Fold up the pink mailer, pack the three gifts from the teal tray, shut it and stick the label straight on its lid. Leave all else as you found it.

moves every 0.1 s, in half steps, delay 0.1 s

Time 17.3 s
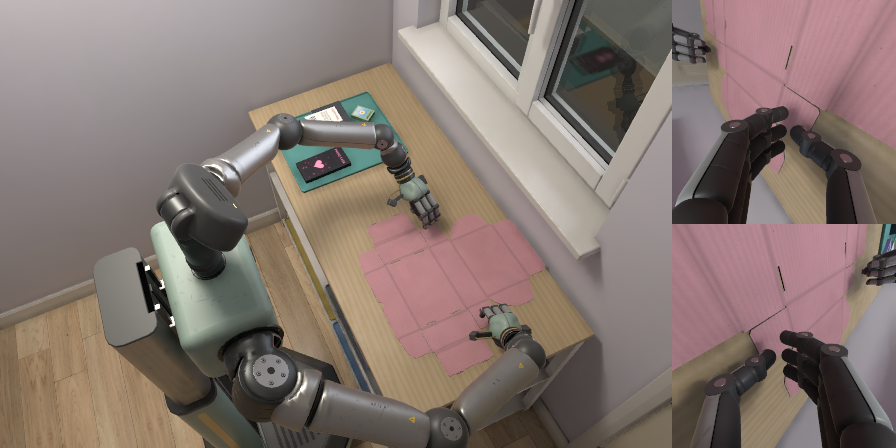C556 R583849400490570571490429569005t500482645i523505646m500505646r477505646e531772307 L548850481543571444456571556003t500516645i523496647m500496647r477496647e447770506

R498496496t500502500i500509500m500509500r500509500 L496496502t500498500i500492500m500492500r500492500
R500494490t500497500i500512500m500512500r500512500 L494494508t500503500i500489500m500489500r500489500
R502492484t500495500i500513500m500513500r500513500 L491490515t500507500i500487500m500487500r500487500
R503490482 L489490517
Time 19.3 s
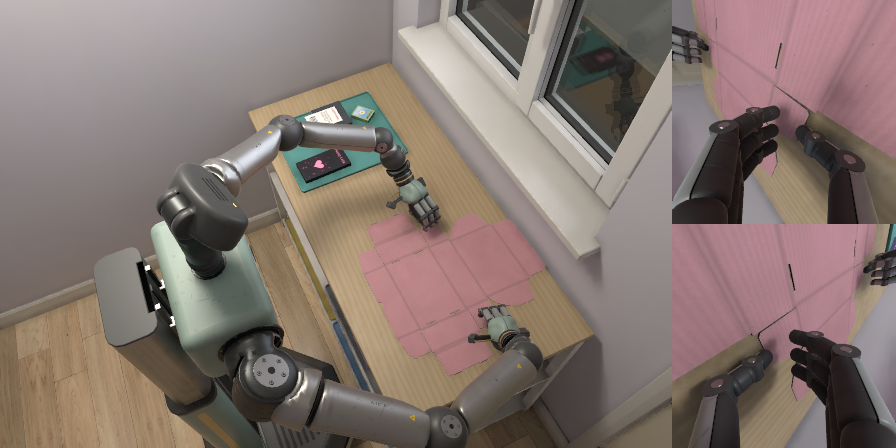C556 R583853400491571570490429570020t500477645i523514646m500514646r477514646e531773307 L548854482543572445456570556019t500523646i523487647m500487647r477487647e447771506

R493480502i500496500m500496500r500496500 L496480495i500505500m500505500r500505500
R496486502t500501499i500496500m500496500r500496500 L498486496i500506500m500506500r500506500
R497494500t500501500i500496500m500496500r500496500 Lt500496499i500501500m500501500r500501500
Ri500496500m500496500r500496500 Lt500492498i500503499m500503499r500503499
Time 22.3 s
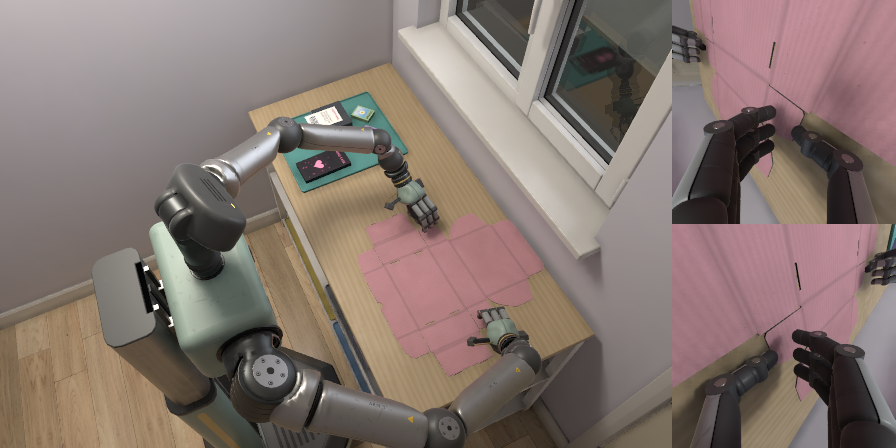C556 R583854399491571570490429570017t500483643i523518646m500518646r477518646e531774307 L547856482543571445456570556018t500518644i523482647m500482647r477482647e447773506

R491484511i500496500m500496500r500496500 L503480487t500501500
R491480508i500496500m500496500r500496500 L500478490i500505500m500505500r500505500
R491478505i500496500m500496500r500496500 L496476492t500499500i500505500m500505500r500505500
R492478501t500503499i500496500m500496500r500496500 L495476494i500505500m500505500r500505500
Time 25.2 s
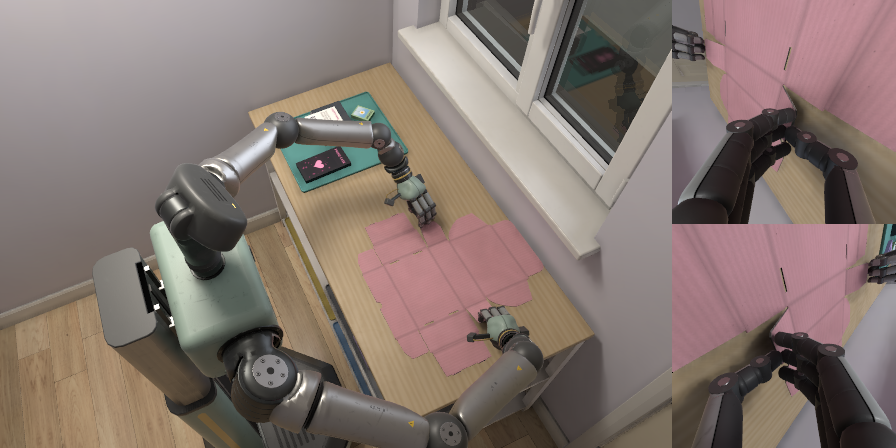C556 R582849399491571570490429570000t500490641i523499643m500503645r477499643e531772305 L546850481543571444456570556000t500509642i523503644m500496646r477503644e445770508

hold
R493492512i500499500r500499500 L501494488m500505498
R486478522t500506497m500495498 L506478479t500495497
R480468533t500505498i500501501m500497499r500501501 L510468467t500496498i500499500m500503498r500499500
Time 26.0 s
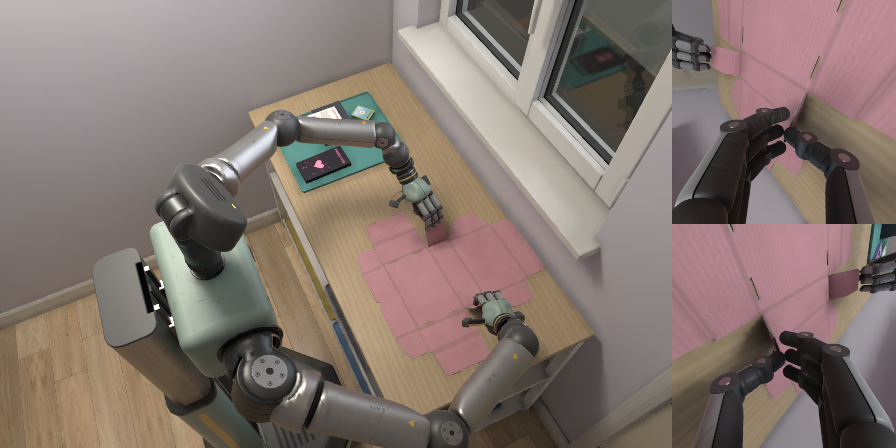C556 R578840407491570571490429569000t500492640i523508645m500510646r477508645e532771305 L550842473543571444456570556003t500510640i523494646m500490646r477494646e446768508

R477510546t500483506i500508501m500506501r500508501 L517506452t500515505
R480522543t500481507e504508531 L516518457t500515506i500496500r500496500
R482532539t500479508 L515530461t500516507
R484538533t500476508 L513538464t500518508m500501500
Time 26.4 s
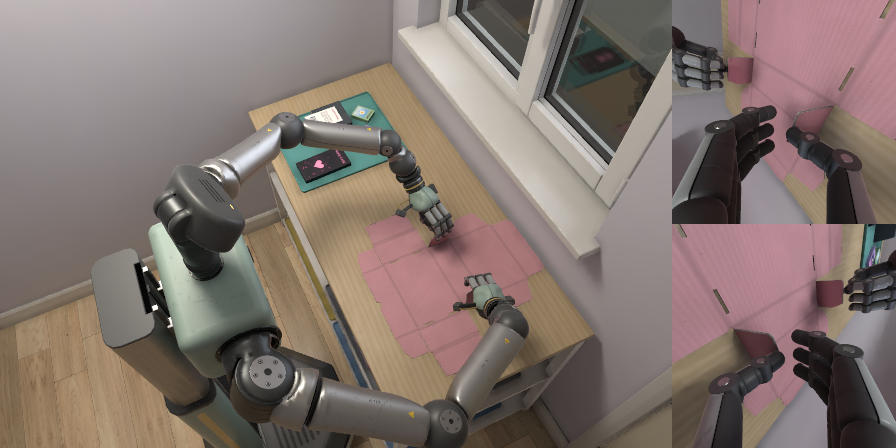C556 R574841418490570571490429569016t500485643i523518647m500518647r477518647e533772312 L555842462543571444457571556014t500512641i523482647m500480647r477482647e451769504

R486536532t500483505 L512542469t500520508
R486526527 L510526470t500511503
R485526519t500497501 L503526477t500505501
R488524516t500501500 L502526481t500501500
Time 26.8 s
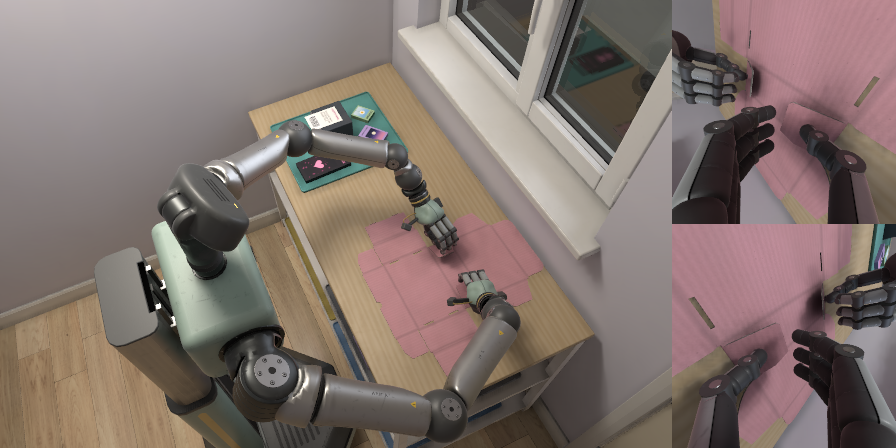C556 R571849425490570571491429570031t500470648i523518647m500518647r477518647e532776317 L557850457542571444456570556030t500529648i523482647m500481647r477482647e454773501

R493520512t500503499 L503522487t500498499
R498502499t500503500 L499496502t500496499
R507458478t500501500 L488454521t500497499
R519426452t500502500 L479424550t500496499
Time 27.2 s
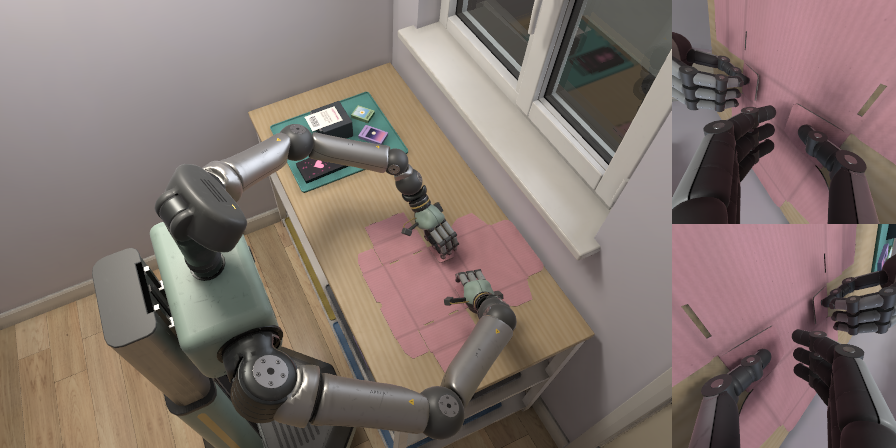C556 R571849425490570570491429570025t500476646i523518647m500518647r477518647e532776318 L557850456542571444456570556027t500526647i523482647m500481647r477482647e455774500

R525428428t500503499 L467430568t500495498
R520452415t500504499 L457452575
R515470408 L445470574t500497499e454472533
R493486411t500503499 L432486556
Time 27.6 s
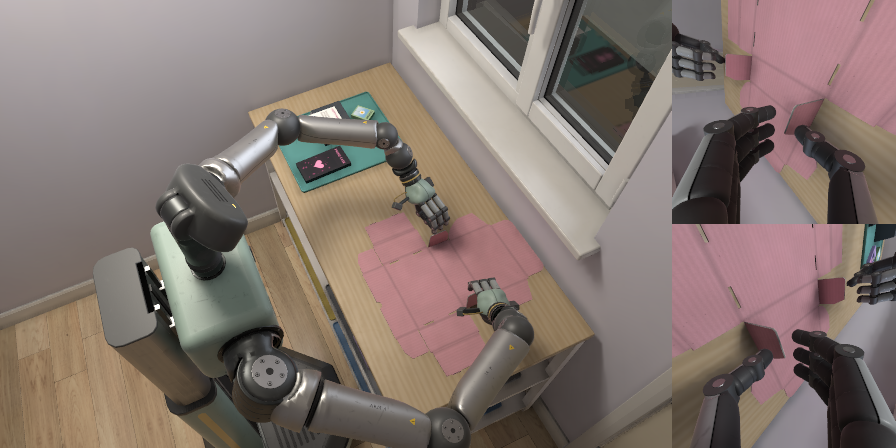C556 R576836409491570571490429570023t500478646i523518647m500519647r477518647e532770306 L550837471543571444456570556022t500521645i523482647m500481647r477482647e446767508

R457500424 L418498525
R431508436 L405508495
R417512441e460502421 L398512482
R410514443e456498423 L396514478
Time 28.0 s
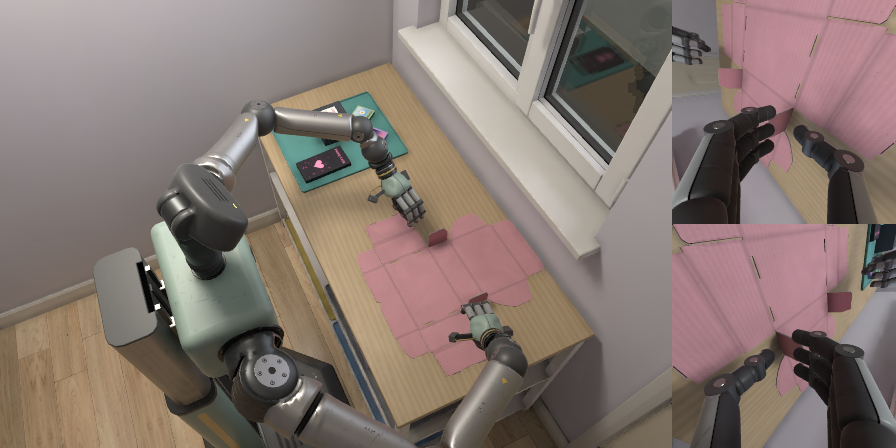C556 R567837393491570570490429570021t500480645i523518647m500519647r477518647e526769288 L531838475543571444456570556021t500520645i523482647m500481647r477482647e429765515

R409516445e453494426 L397516476
R412516444e451488429 L397518476
R412516444 L398516475
R426512455 L417510479
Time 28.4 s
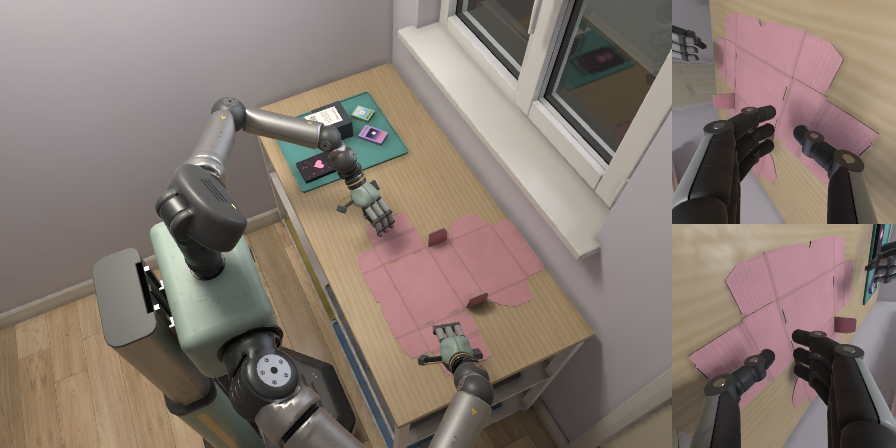C556 R547840381491570570490429570021t500480645i523518647m500519647r477518647e515767271 L509841470543571444456570556021t500520645i523482647m500481647r477482647e409764519

R462504478 L457504490
hold
hold
hold
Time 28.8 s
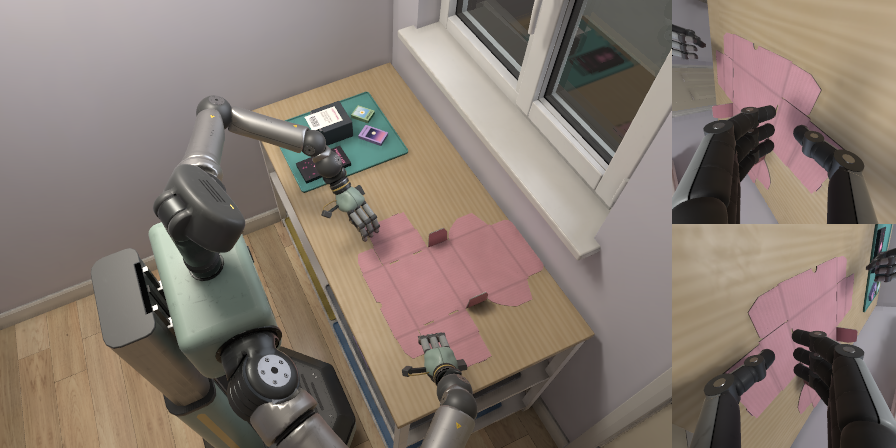C556 R540841376491570570490429570021t500480645i523518647m500518647r477518647e510765264 L501842468543571444456570556021t500520645i523482647m500481647r477482647e400762519

R498498499
hold
R497498498
hold
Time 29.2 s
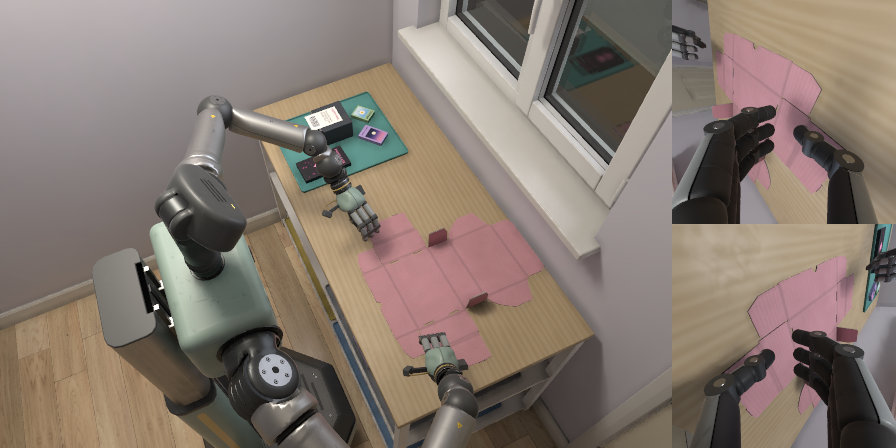C556 R540841376490570570490429570021t500480645i523518647m500518647r477518647e510765264 L501842468542571444456570556021t500520645i523482647m500481647r477482647e400762519

L498500499
hold
hold
R478536498 L484534485
R462570501 L471568472
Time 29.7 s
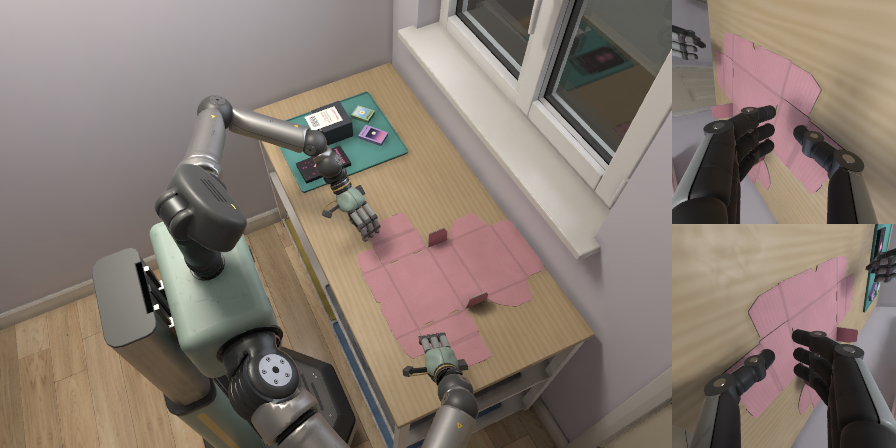C556 R540842376491570571490429570021t500480645i523518647m500519647r477518647e510765264 L501843468543571444457570556021t500520645i523482647m500481647r477482647e400762519

R466568502 L478568476
R485542506 L495544486
R494524508 L503522490
R494510511 L504506488
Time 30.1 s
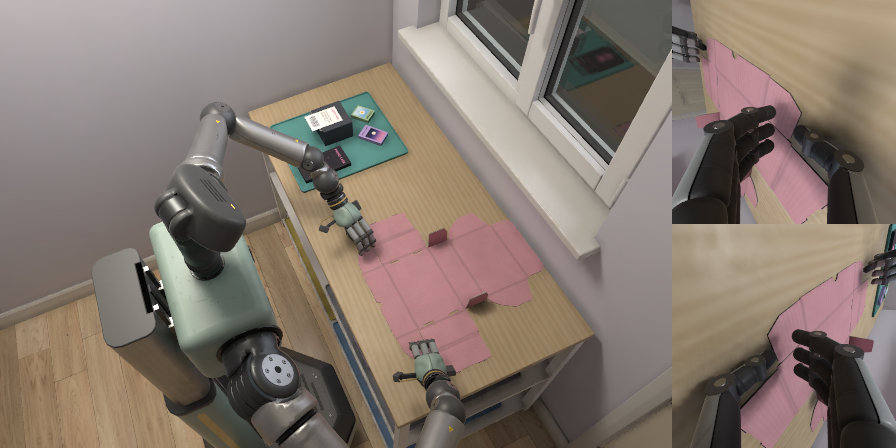C556 R535854378491570571490429569017t500484644i523518647m500519647r477518647e509771266 L498856463542571444457570556019t500518645i523482647m500481647r477482647e401768518

R490504513t500496502 L504502485
R489502514t500494502 L505500484e513502500
R490494513t500493502 L505492484e509496502
R490486513t500496502i500498500m500497500r500498500 L504482485i500502500m500503500r500502500
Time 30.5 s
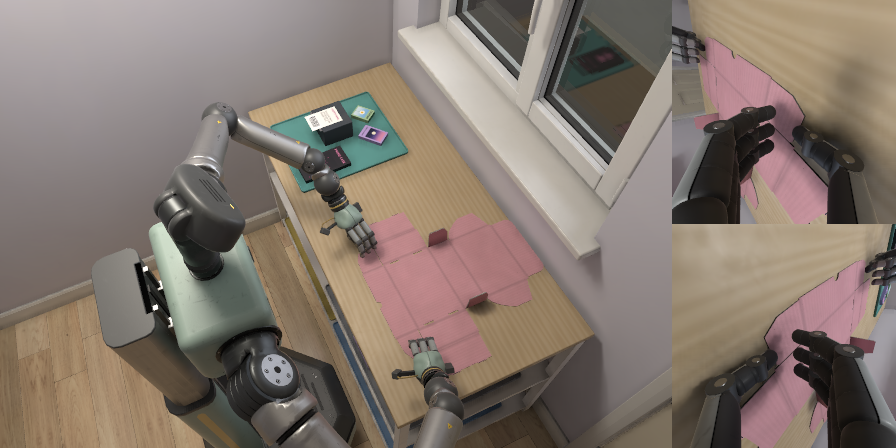C556 R534854379491571570490429570019t500482644i523518647m500519647r477518647e510772267 L498855462542572445456570557021t500520645i523482647m500481647r477482647e402768518

R490478513t500498501i500495500m500494500r500495500 L502474484i500505500m500506500r500505500
R490470513i500495500r500495500 L502468484t500498499
R490466513t500503499i500495500m500494500r500495500 L503466482i500505500m500506500r500505500
R489468514t500504499i500495500m500494500r500495500 L503468482t500496499i500505500m500506500r500505500
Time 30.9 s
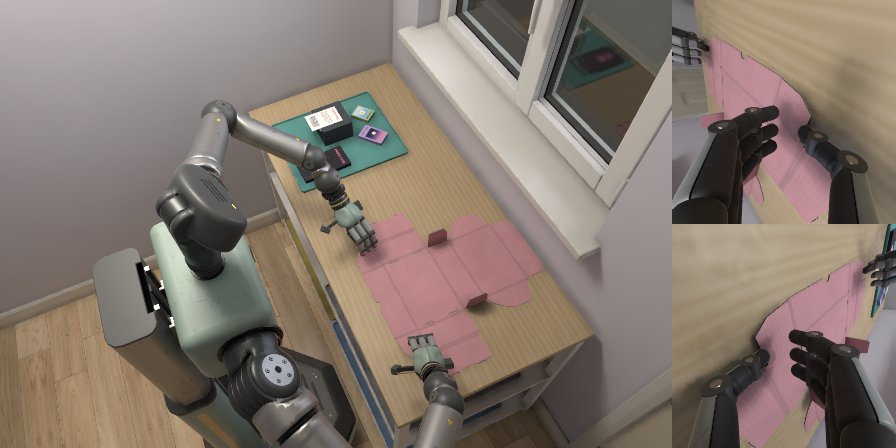C556 R533849380491571570490430570023t500473646i523514647m500514647r477514647e510770266 L499850461542572445456569557022t500526646i523486647m500486647r477486647e402766519

R490480513t500504499i500495500m500494500r500495500 L504480485t500496499i500505500m500506500r500505500
Rt500504499i500495500m500494500r500495500 Lt500497499i500505500m500507499r500505500
R494498508i500494500m500494500r500494500 L500498490i500505500r500505500
Ri500499500m500499500r500499500 Li500505500r500505500
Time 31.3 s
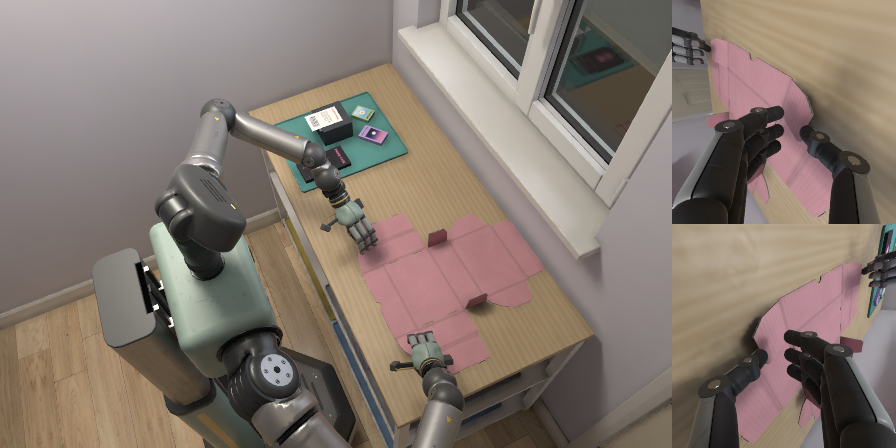C556 R533846381491571570490430571017t500471646i523508647m500506647r477508647e510769266 L499847460542572445456569557017t500528646i523492647m500494647r477492647e402765519

Rt500510498i500498499m500498499r500498499 Lt500493498i500501499r500501499
Rt500515496i500496498m500496498r500496498 Lt500490498i500501499m500501499r500501499
Rt500520494i500494497m500493497r500494497 Lm500501499
Rt500520493i500494497m500494496r500494497
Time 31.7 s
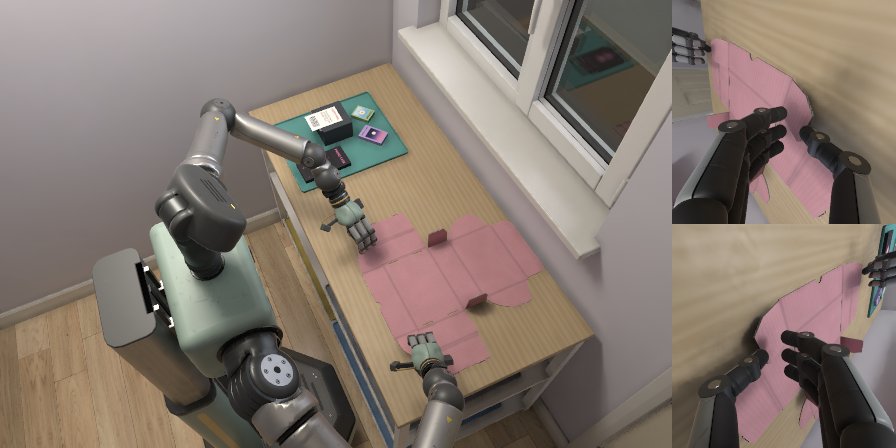C556 R533847381491571569490430571012t500474646i523505646m500504646r477505646e510769266 L499847460542572445456569557013t500527645i523494646m500496646r477494646e402765519

Rm500495497 Lt500493498
Rt500512496i500497499m500497499r500497499
hold
Rt500506499
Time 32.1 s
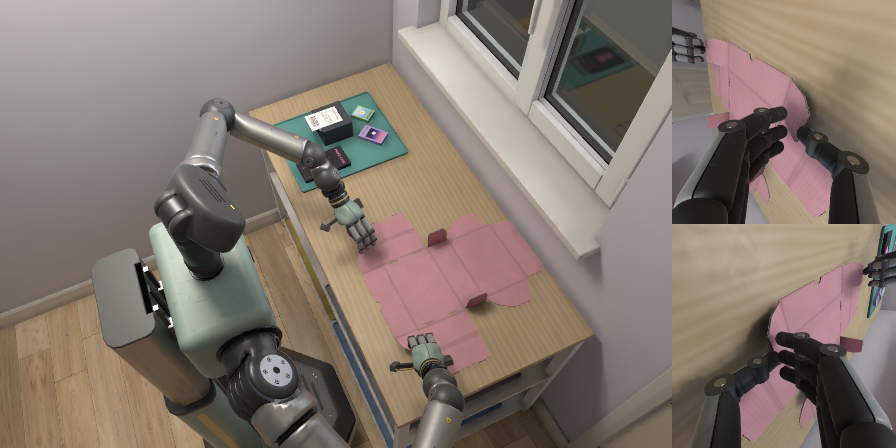C556 R533846381491571570490430571000t500487641i523500643m500501645r477500643e510769266 L499847460542572445456569557010t500524644i523494646m500496645r477494646e402765519

Rt500506499i500499500m500496499r500499500
Rm500495498
Rt500506499i500499500r500499500
Ri500499500r500499500
Ri500499500m500496498r500499500
Ri500499500r500499500
Rt500505498
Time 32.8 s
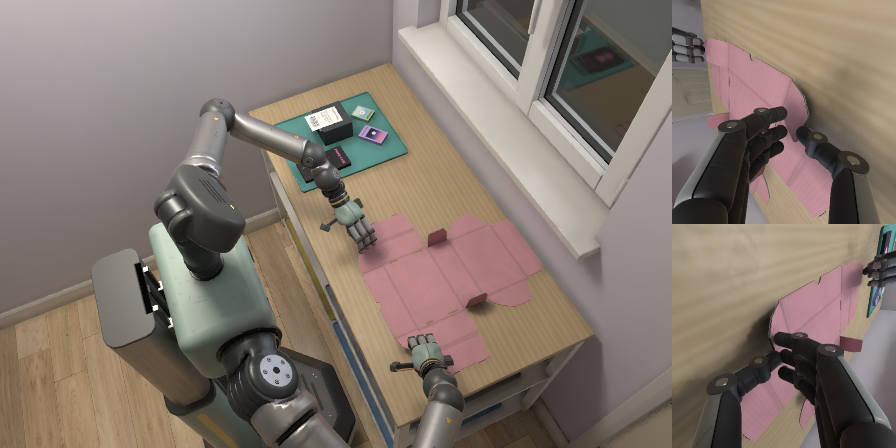C556 R533846381491571570490430570000t500488641i523498643m500502645r477498643e510769266 L499847460542572445456569557009t500523644i523494646m500496645r477494646e402765519

hold
hold
hold
hold
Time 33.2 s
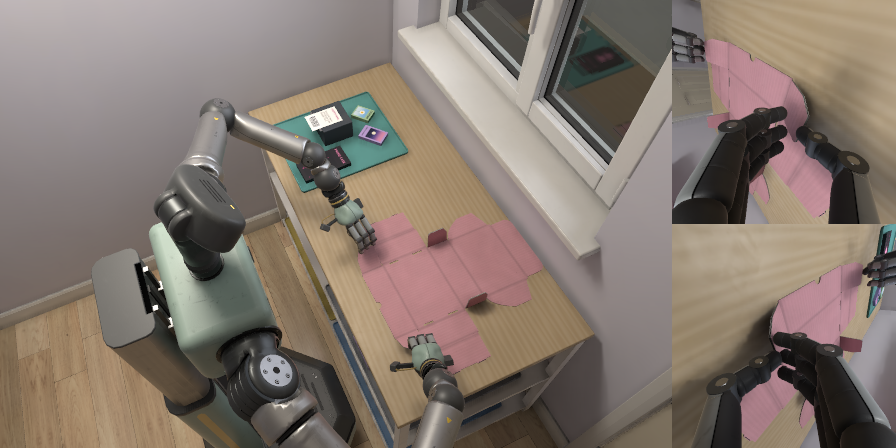C556 R533846381491571570490430570000t500489640i523498643m500502645r477498643e510769266 L499847460542572445456569557009t500523644i523494646m500496645r477494646e402765519

Rt500504499m500496498
R493500512 L501498488
R487490517 L502488481
R482480524t500503499m500497499 L504478472
R478478531502500501500t500499500i500505501m500502500r500505501 L507478462i500496500m500496501r500496500
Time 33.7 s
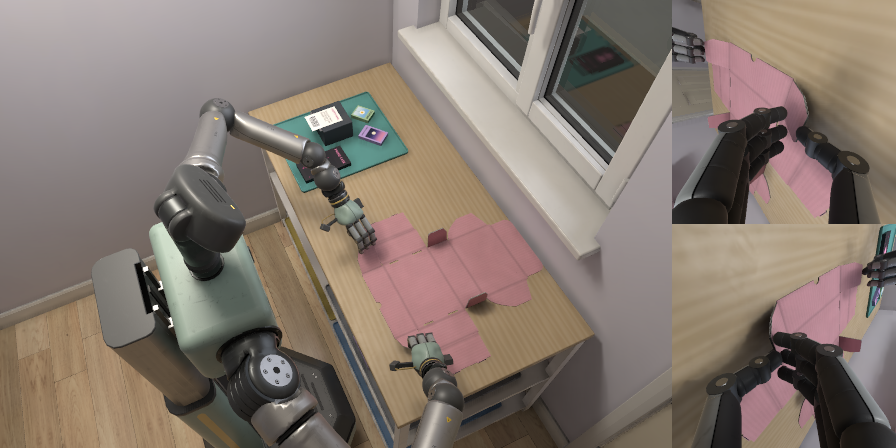C556 R532845382491571570490429570000t500489640i523498643m500502645r477498643e510769266 L499846459542572445456569557009t500523644i523494646m500496645r477494646e402765519

R482482534t500493503i500514503m500512502r500514503 L511482463t500498501i500491501m500490501r500491501
R484482533t500490504i500516503m500512501r500519503 L513482464498500499500i500489501m500487501r500489501
R482488537i500516502m500515501r500516502e519506525 L514488463i500491501m500489501r500491501
R482498539m500509501r500510501 L516496459
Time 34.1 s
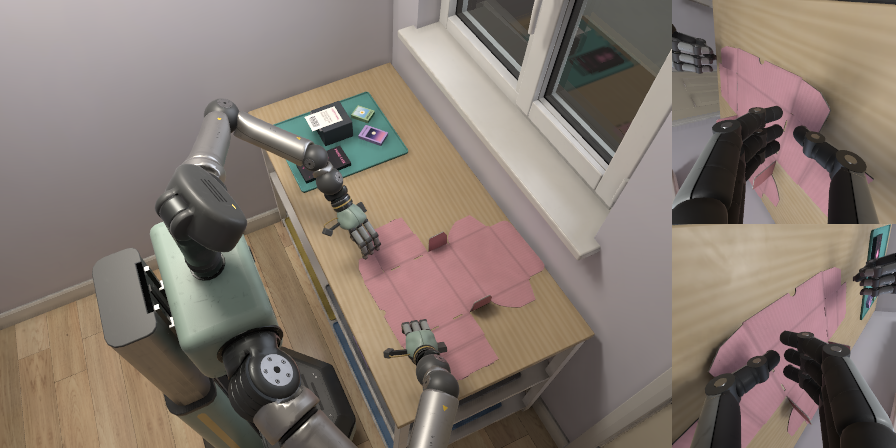C556 R529841389490570570491429570008t500484642i523508646m500510646r477508646e513770269 L502842451542571444456570556013t500520644i523487647m500489646r477487647e405766519

R485508539t500498501 L516506459m500497500
R485516536 L515514461
R485518536 L514520463
R484524533 L511524466
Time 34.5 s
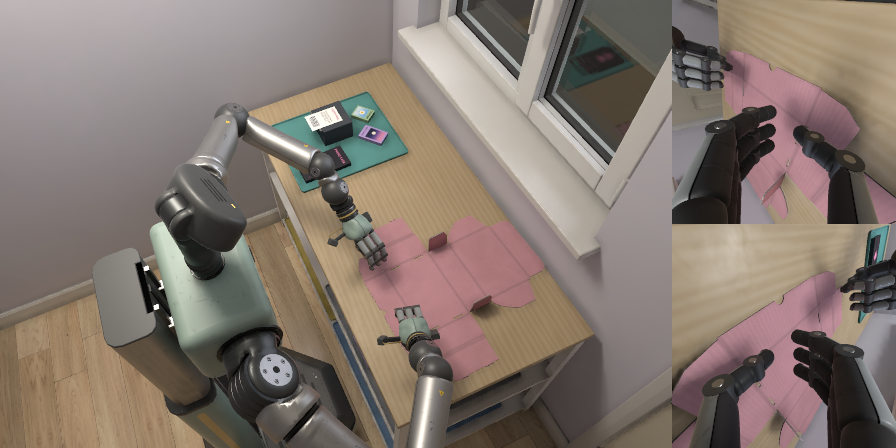C556 R525843398490570570491429570022t500479645i523518646m500519647r477518646e517775277 L506844442542571444457570556020t500520645i523482647m500482647r477482647e413771517

R485528529t500501500m500499499 L510528470
R487528523 L508528476
R492526517 L506526482
R494522511 L504522488e518510493
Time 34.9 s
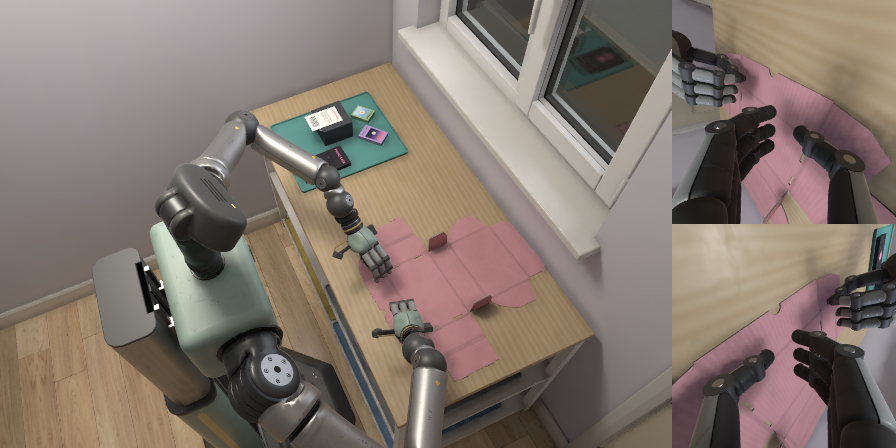C556 R523848404490570570491429570021t500480645i523518646m500518646r477518646e518779281 L508849436542571444457570556020t500520645i523482647m500482647r477482647e417775515

R496508502 L501506496
R506462482 L492460517
R517422458 L479424540
R524424433 L469426562
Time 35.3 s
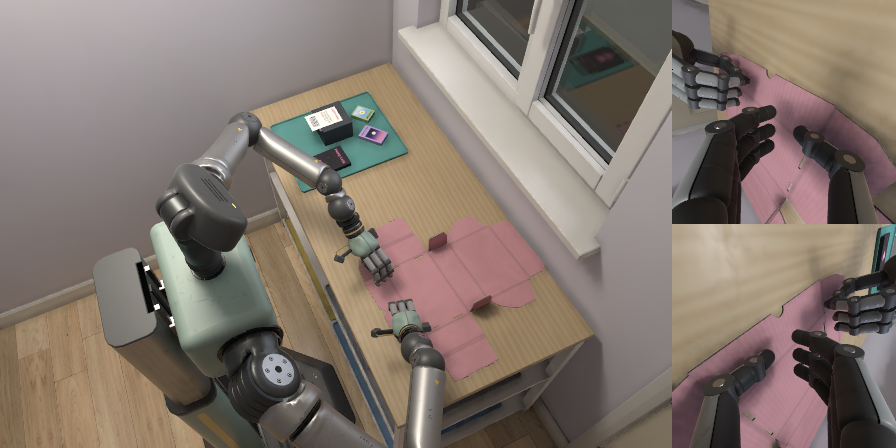C556 R524846403491570571491429570020t500480645i523518646m500518646r477518646e517776278 L508846438543571444457571556020t500520645i523482647m500482647r477482647e414771517

R523450427496500495500t500497500i500503500m500503500r500503500e482444448 L474452573505504504500t500502500i500498499m500497500r500498499
R509478456481498483500e504466488 L509474563525512517500t500505500i500494499m500494500r500494499
R493496489466496469500e532490537 L550486544544518529500t500509500i500491500m500491500r500491500
R488502503459496461500e551496572 L572496518547518531500t500511500i500489500m500489500r500489500
